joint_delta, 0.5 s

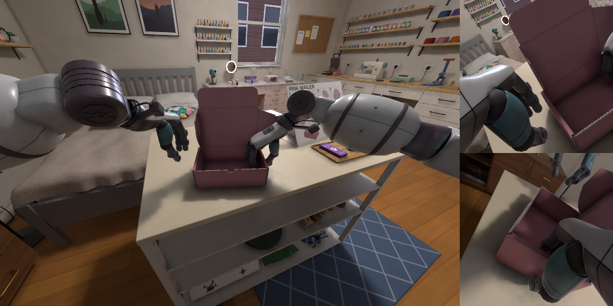R joints 125 46 -81 95 114 -70 -47, 761 -107 828, -1 0 -100, -5 100 0, 8, tips 21 43 151, 29 71 153, 6 72 152. L joints 130 63 -76 129 63 -73 67, 701 170 930, 13 -17 -98, -98 9 -15, 29, tips 22 -33 153, 30 -82 155, 6 -83 154. Torso joints 217. Base. Head 1 32. Camera 288 2 1182, 85 2 -53, 2 -100 0

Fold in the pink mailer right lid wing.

R510498509499505486509532t500485502i500517501m500515502 L505484504498540508404494t500496500i500503500m500502499 B500500500 E500500
